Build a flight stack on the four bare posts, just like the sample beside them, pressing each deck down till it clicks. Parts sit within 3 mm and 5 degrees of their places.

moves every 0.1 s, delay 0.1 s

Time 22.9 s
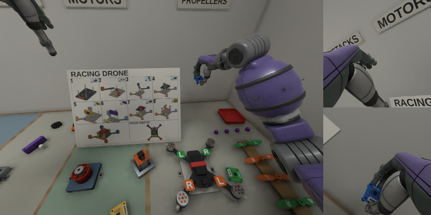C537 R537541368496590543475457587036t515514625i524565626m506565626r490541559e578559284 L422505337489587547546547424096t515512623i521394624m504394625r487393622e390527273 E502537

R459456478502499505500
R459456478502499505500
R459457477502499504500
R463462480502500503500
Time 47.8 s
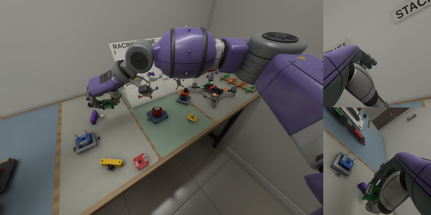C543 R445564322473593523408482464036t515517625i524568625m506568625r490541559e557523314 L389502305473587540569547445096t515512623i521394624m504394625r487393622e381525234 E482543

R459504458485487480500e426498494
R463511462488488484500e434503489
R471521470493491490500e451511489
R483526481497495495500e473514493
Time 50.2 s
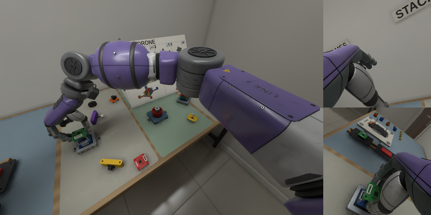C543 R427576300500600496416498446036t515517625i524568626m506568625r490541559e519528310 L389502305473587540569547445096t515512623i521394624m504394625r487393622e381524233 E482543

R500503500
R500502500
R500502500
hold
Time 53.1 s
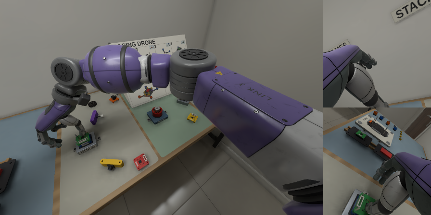C543 R421579298499600498416498446051t515514625i524580625m506579626r490540566e514529308 L389502305473587540569547445096t515512623i521394624m504394625r487393622e381524234 E482543

R498509499
R500509500
R500513500t500501500
R501516501
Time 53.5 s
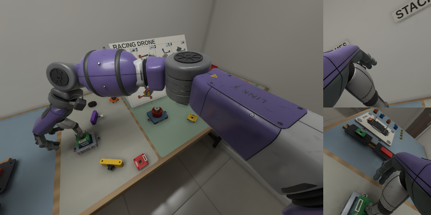C543 R419581297499600500416499446051t515513624i524580625m506579626r490540566e512530307 L389502305473587540569547445096t515512623i521394624m504394625r487393622e381524234 E482543

R501517501t500503500
hold
hold
Rt501504501
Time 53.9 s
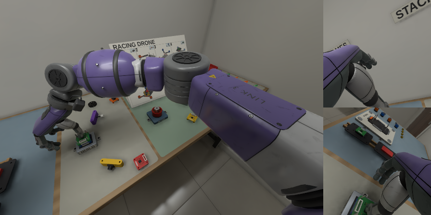C543 R419581297500600501416501446052t515512624i524580625m506579626r490540566e511529307 L389502305473587540569547445096t515512623i521394624m504394625r487393622e381524234 E482543

hold
R501514501t501505501
R502502500498499502500
R503487500498497504500e508495504
R507471498501490509500
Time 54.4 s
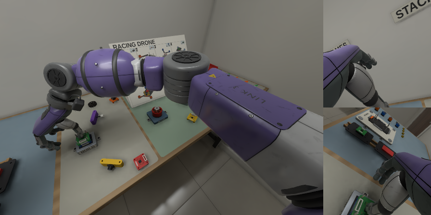C543 R420581297501600501416502445050t515514624i524580625m506579626r490540566e511529307 L389502305473587540569547445096t515512623i521394624m504394625r487393622e381524234 E482543

R514461496506482513500t500499500
R522468494511479516500t499497500
R528478494513480517500
R532487493514481516500e544500512
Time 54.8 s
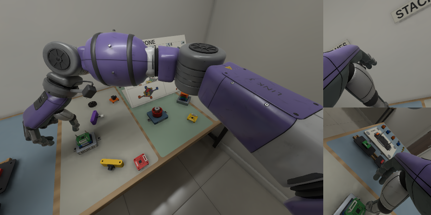C543 R425568296483598508431494428048t515516625i524580625m506579626r490540566e521526311 L389502305473587540569547445096t515512623i521394624m504394625r487393622e381524234 E482543

R534493492516480513500e540499508
R538497491516478508500e534499505
R540499490515476502500
R542502490513475495500
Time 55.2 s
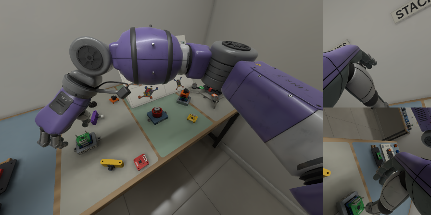C543 R438564293460589521456502410050t515514625i524580625m506579626r490540566e538526314 L389502305473587541569547445096t515512623i521394624m504394625r487393622e381525233 E482543

R542500491511475490500
R539500492508476487500
R538500492505476483500e498488499
R535500493500477480500e488487498
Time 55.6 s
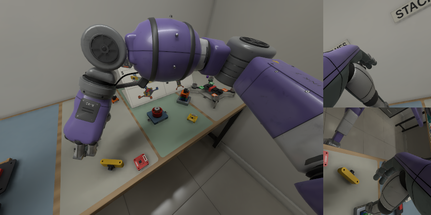C543 R456564289461590522491520402050t515514625i524580625m506579626r490540566e544524315 L389502305473587540569547445096t515512623i521394624m504394625r487393622e381525233 E482543

R531501494496479478500
R529504495493480478500
R530510495492479478500
R528521495493478482500
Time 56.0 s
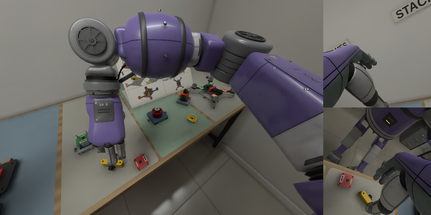C543 R471566286483598509528514405050t515514625i524580625m506579626r490540566e540522314 L389503305473587540569547445096t515512623i521394624m504394625r487393622e381525233 E482543

R523530496494479487500e488518500
R514532498496487493500e492517500
R506528499498494497500e496515500
R501515499500499499500
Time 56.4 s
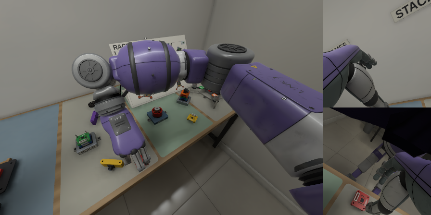C543 R481576284500600498555498416050t515514625i524580625m506579626r490540566e535528314 L389503305473588540569547445096t515512623i521394624m504394625r487393622e381525233 E482543

R500506499
hold
hold
R500508501
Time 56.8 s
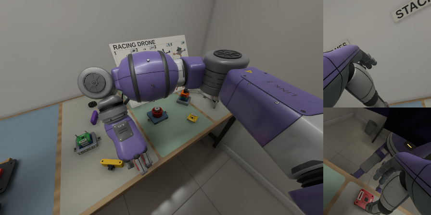C543 R482580283501600498555498417050t515514625i524580625m506579626r490540566e535530314 L389502305473587540569547445096t515512623i521394624m504394625r487393622e381525233 E482543

R500516501
R500520501
R500520500
R500516500
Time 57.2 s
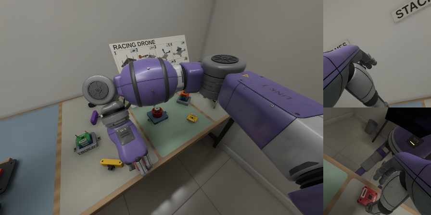C543 R482586284501600498555498417050t515514625i524580625m506579626r490540566e535534314 L389502305473587540569547445096t515512623i521394624m504394625r487393622e381525233 E482543

R500512500
R500508500
R500506500e499499500
hold
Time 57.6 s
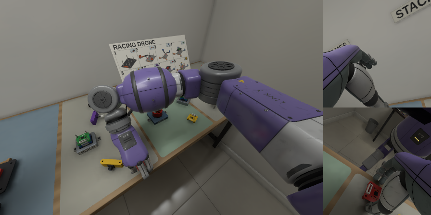C543 R482591284501600498555498417050t515514625i524580625m506579626r490540566e535537314 L389502305473587540569547445096t515512623i521394624m504394625r487393622e381525233 E482543

hold
Rt500505500i500495500m500494500
hold
Ri500495500m500494500
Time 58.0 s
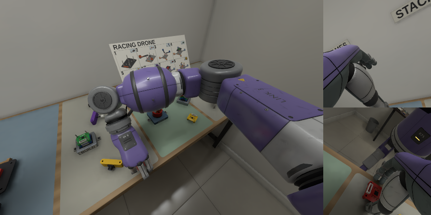C543 R481591284501600499555499417048t515515625i524579625m506578626r490540566e535536314 L389502305473587540569547445096t515512623i521394624m504394625r487393622e381525233 E482543

Rt500505500i500495500m500494500
Rt500505500i500495500m500494500
Rt500506500i500495500m500494500
Ri500495500m500497499
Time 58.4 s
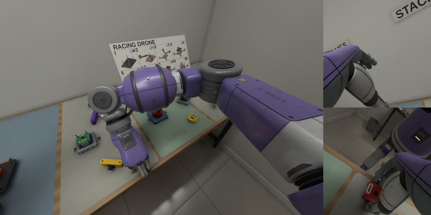C543 R481591284501600499555499417040t515516625i524572625m506569626r490540566e535536314 L389502305473587540569547445096t515512623i521394624m504394625r487393622e381525233 E482543

Rt500501499i500495500m500500499
Rt500503499i499500500m500498499
Rt500508499i500499499m500496499r500500499
Rt501510499r500500497
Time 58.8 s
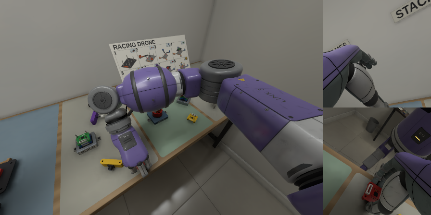C543 R481592284501600499555499417038t515515624i524568626m506568625r490540566e535536314 L389502305473587540569547445096t515512623i521394624m504394625r487393622e381525233 E482543

hold
Ri500498500r500500497
R501502499r500500497
hold
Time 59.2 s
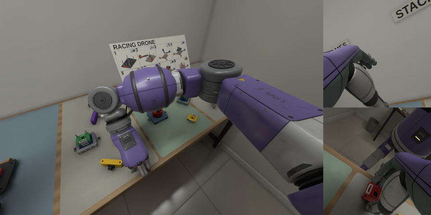C543 R481592284501600499555499417037t515516624i524568625m506567625r490540563e535536314 L389502305473587540569547445096t515512623i521394624m504394625r487393622e381525233 E482543

hold
Rr500501498
R500500500
R500496500500500500500
R500490500
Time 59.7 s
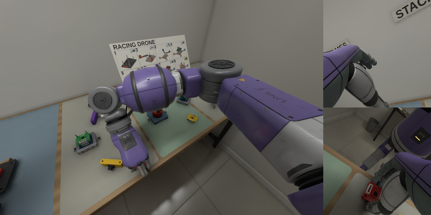C543 R481591284501600499555498417036t515517624i524568625m506567625r490541559e535536314 L389502305473587540569547445096t515512623i521394624m504394625r487393622e381525233 E482543

R500482501
R500475501500501500500
R499469500500502500500
R496465501501508502500e507480501
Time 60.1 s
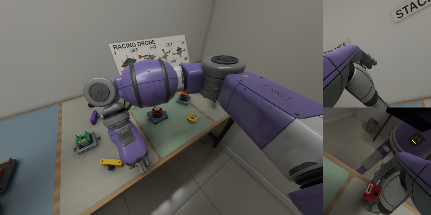C543 R481584284501600499555499416036t515517624i524569625m506568626r490541559e535533314 L389502305473587540569547445096t515512623i521394624m504394625r487393622e381524233 E482543

R491463502503517506500e514475501
R486467504506522510500
R480473505507523514500
R476483506506522517500
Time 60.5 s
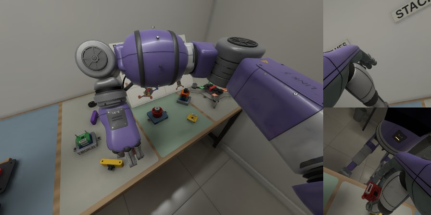C543 R478569285493600505536507407036t515517624i524569625m506568626r490541559e540523314 L389502305473587540569547445096t515512623i521394624m504394625r487393622e381524233 E482543

R474491507505522519500
R473496508504521519500e517500500
R471499508501522519500
R469501509497523516500
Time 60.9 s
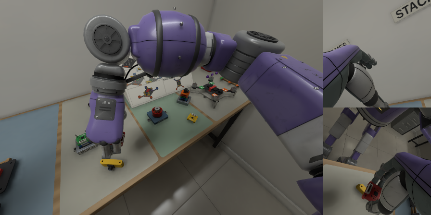C543 R466564289471594519501520402036t515517624i524569625m506568626r490541559e547522314 L389502305473587540569547445096t515512623i521394624m504394625r487393622e381524233 E482543

R466501511492524511500
R464500511488524504500
R464501511485524497500e476501500
R466501511484522492500e468495498
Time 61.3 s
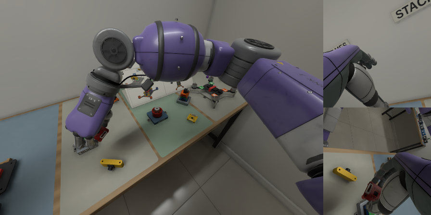C543 R450564293466592520460506408036t515517624i524569625m506568626r490541559e543525315 L389503305473587540569547445096t515512623i521394624m504394625r487393622e381525233 E482543

R466501511484522488500
R466503511486521487500
R466507511487521486500
R468513510490520488500
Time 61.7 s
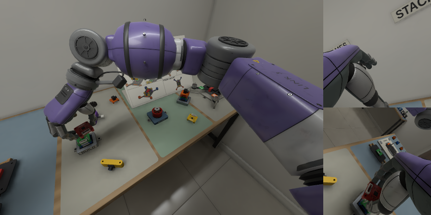C543 R438565297485598508437496423036t515517624i524569625m506568626r490541559e531524313 L389503305473587540569547445096t515512623i521394624m504394625r487393622e381525233 E482543

R475523508494517492500
R484525505497511496500
R493518502
R498510501501501500500e498502500
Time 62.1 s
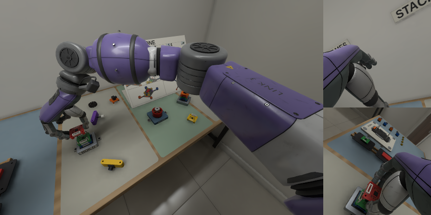C543 R428573300499600498419498441036t515517624i524569625m506568626r490541559e519526310 L389503305473587540569547445096t515512623i521394624m504394625r487393622e381525233 E482543

R500506500t500507499i499497499m500496499e500497500
Re501498500
R500501500
hold
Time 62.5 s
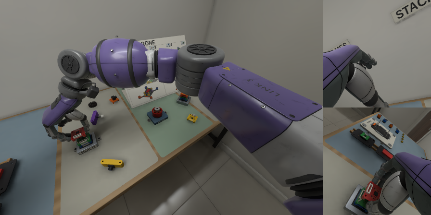C543 R427576300499600499419498442036t515517624i524569625m506568626r490541559e518527310 L389503305473587540569547445096t515512623i521394624m504394625r487393622e381525233 E482543

hold
hold
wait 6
R501502500
R501504500
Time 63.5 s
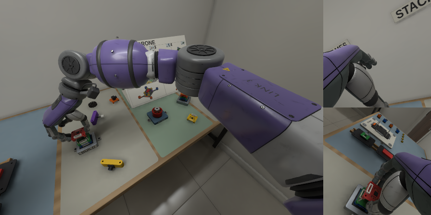C543 R427576300499600499419498441036t515517624i523569625m506568626r490541559e518527310 L389503305473587540569547445096t515512623i521394624m504394625r487393622e381525233 E482543

R500505500
R499504500
R500503500
R500503500
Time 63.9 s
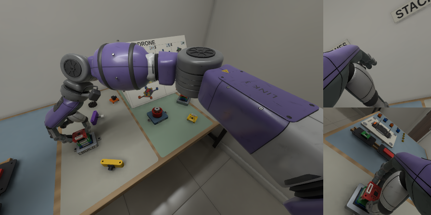C543 R427578300499600499419498441036t515517624i523569625m506568626r490541559e518528310 L389503305473587540569547445096t515512623i521394624m504394625r487393622e381525233 E482543

hold
hold
hold
R500501500
R500503500
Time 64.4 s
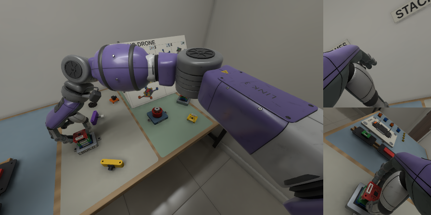C543 R427579300499600499419498441036t515517624i523568625m506568626r490541559e518528310 L389503305473587540569547445096t515512623i521394624m504394625r487393622e381525233 E482543

R500505500
R500506500
R500505500
R500503500t499506500i500498500m500497499
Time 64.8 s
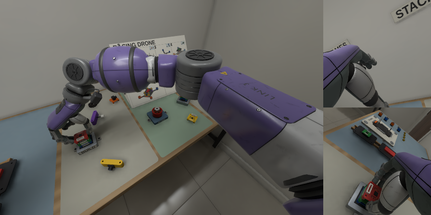C543 R427580300499600499419498441036t515517624i523568625m506568626r490541559e518529310 L389503305473587540569547445096t515512623i521394624m504394625r487393622e381525233 E482543

Rt500502500i500499500m500499500
Rt500499500i500501500m500501500
Ri500501500m500501500
Rt500498500i500502500m500502500
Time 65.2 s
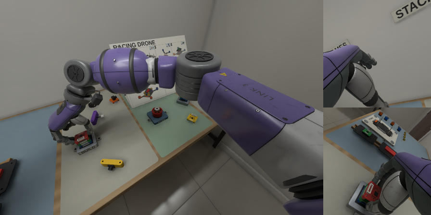C543 R427581300499600499419498441039t515515624i524570625m507569626r490541559e518530310 L389503305473587540569547445096t515512623i521394624m504394625r487393622e381525233 E482543

Rt500498500i500503500m500503500
Rt500495500i500508500m500507500r500500501
Rt500497500i500508500m500510500r500499504
Rt501500500m500507499r500499505
Rt500503500r500499505
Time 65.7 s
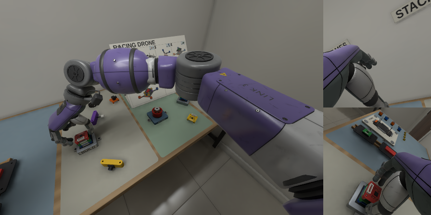C543 R427581300499600499419498441050t515511624i524577625m507576626r490541560e518530310 L389503305473587540569547445096t515512623i521394624m504394625r487393622e381525233 E482543

R500499500r500500503
R500492500r500500502
R499485499
R491488495
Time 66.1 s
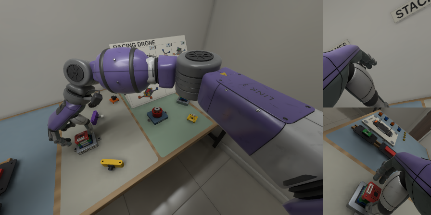C543 R427580300499600499419498441050t515514624i524579625m507579625r490540565e518529310 L389503305473587540569547445096t515512623i521394624m504394625r487393622e381525233 E482543

R483495490
R483502490
R488506493e489500495
R494509497
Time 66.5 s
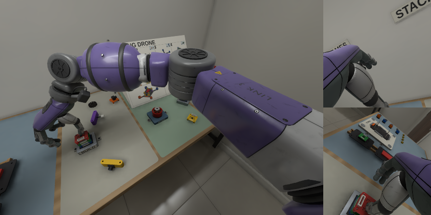C543 R422577297499600499419499441050t515514624i524579625m507579625r490540566e513528308 L389503305473587540569547445096t515512623i521394624m504394625r487393622e381525233 E482543

R498509499
R500509500
R501513500
R501515501
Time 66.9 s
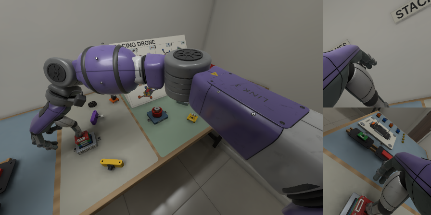C543 R420579296499600499419499442050t515514624i524579625m507579625r490540566e511528307 L389502305473587540569547445096t515512623i521394624m504394625r487393622e381524234 E482543

R500517501
Rt501501501
hold
hold
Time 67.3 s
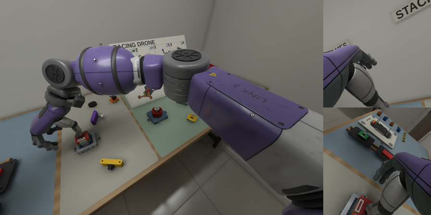C543 R420579297500600501419500442051t515513624i524579625m507579625r490540566e510528307 L389502305473587540569547445096t515512623i521394624m504394625r487393622e381525234 E482543

Rt500503501
Li501500500r500508501
Li502500500m501500500r500538496
Li502500500m502500500r502563471
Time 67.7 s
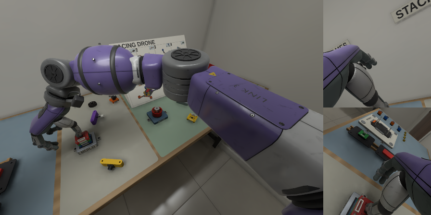C543 R420579297500600501419501442051t515513624i524579625m507579625r490540566e510528307 L389502305473587540569547445096t515512623i522395624m504394625r487399622e381525234 E482543

Rt500503501 Lr502552451
Lr503526455
Lr501504474
hold
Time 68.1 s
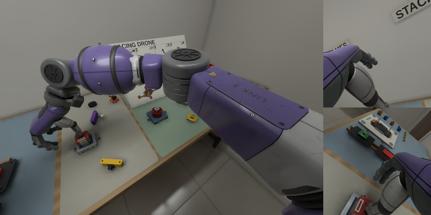C543 R420579297501600501419501442051t515513624i524579625m507579625r490540566e510528306 L389502305473587540569547445096t515512623i523394624m506394625r490461573e381525234 E482543

Rt500503501 Lr500499495
R502508501498500503500t500504501 L502506507t500495501i500509501m500506500e500499500
R503494501499500504500 L509516517498500499500t500489501i500514501m500511500r500500499e502497505
R508478503503500509500 L516526527499500497500t500489501i501514500m500512500e504502511
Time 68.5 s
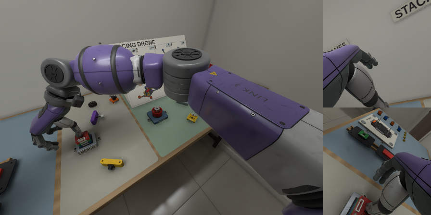C543 R420579297500600501419501442049t515515625i524579625m507579625r490540566e511528307 L390504306473588540569547445095t515509624i523401625m506397625r490460566e381525234 E482543

R517463504509500518500t500499500 L523533533502501496500t500487500i501511500m500512500e507514519
R529463506513500523500t500498499 L527538536505502496500t500488500i500512500m500512500e508521520
R538474508514499524500t500497499 L527539538506502497500t500487500i500506500m500512500
R545484511513499520500e571494508 L526540538506501497500t500495500i500505500m500505500
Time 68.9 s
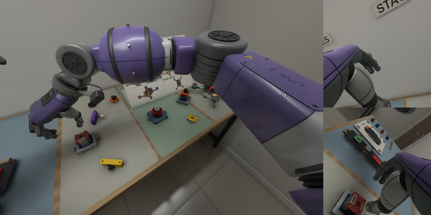C543 R428565299475596516420489441048t515516625i524579625m507579625r490540566e527521312 L400518320479587544571545445062t515493624i524417625m506414625r490460566e384529240 E482543

R552490513510500513500e570499502 L527540538505501496500t500496500i500503500m501505500
R556493515506500505500e563500496 L527539538504501496500t500496500m500502500
R558495517504501498500e556500492 L527541539503501497500t501480497i499510499m500510498r500500498
R556492519503501494500e549497489 L526538539503501497500t500499500i500501500m500501500r500500499
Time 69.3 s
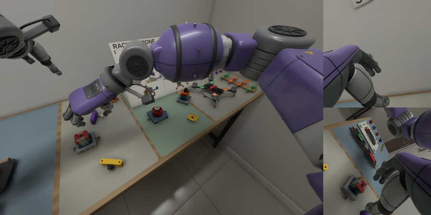C543 R450560305460587529422484439050t515514624i524579625m507579625r490540566e557519313 L412534337484585549572544447050t515486624i524421625m506420625r490460566e390538250 E482543

R556494518503501493500e546499486 L526541538502501496500i500498500r500500501
R556494518503501493500e544499483 L526538538498501496500t499509501r500500501
R558495518502502492500e541501481 L526539539489501496500
R556493519502502492500 L521534535480500496500
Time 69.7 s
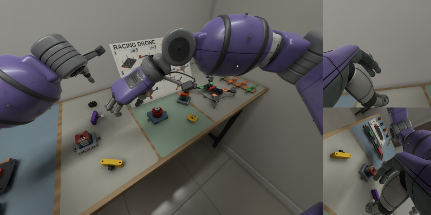C543 R474558314468589534420494440050t515514624i524579625m507579625r490540566e578519307 L423552354489587548574539445049t515486624i523421625m506421625r490460566e400546260 E482543

R556493519502501492500e535499478 L516532530474499495500
R555493518501501491500 L513533523474500495500
R555493518500502488500 L510539518476500495500
R554493518500502488500 L506540512482500496500
